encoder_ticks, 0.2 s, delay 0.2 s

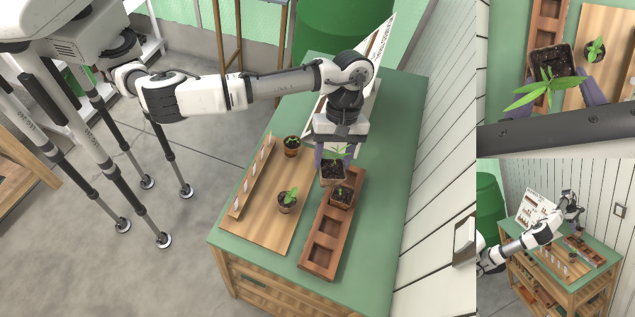R joints 41 114 -96 69 95 -97 -80, 864 -132 213, 8 -32 -94, -97 -25 1, 56. Torso joints 647. Base. Camera 798 -558 802, -21 53 -82, 95 31 -5
2517,3343,952,2827,3134,942,1139,56,647,0,0,2048

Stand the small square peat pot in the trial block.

2520,3308,1018,2864,3082,988,918,48,648,0,0,2048
